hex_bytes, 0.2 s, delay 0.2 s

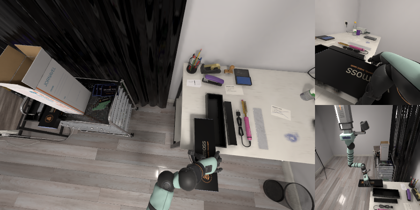R 256 703 -6, 15 90 42, 99 -12 -8, 96, tips 12 -15 121, 27 115 120, 5 107 125, -16 109 121, -44 122 85. Base. Camera 798, 0 93 36, 100 0 0

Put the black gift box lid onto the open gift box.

6E083C7847FB7F67FA000800800800800800800800800800800800800800800800800800800
